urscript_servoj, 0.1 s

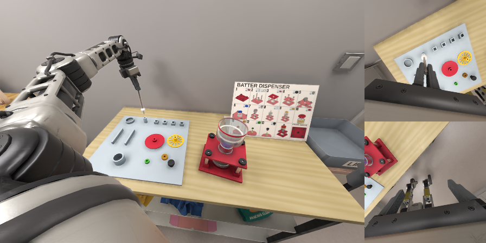R joints 116 48 -93 115 -67 97 -112, 366 -172 330, 0 0 -100, 0 -100 0, 110. L joints 98 70 -88 43 -89 90 -35, 446 642 254, 17 -2 -98, -13 -99 0, 8. Torso joints 467. Base. Head 39 39. Camera 107 54 531, 60 49 -63, 63 -78 0
servoj([2.0310, 0.8378, -1.6286, 2.0106, -1.1697, 1.6948, -1.9521]) # right
rq_move(0) # right
servoj([1.7173, 1.2283, -1.5394, 0.7484, -1.5600, 1.5778, -0.6069]) # left
rq_move(237) # left
set_torso([0.467])
set_base([0.000, 0.000, 0.0000])
set_head([0.6779, 0.6816])

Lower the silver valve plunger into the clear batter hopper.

servoj([2.0311, 0.8388, -1.6285, 2.0114, -1.1697, 1.6946, -1.9524]) # right
servoj([1.7753, 1.2625, -1.5233, 0.9081, -1.5891, 1.6447, -0.4811]) # left
rq_move(255) # left
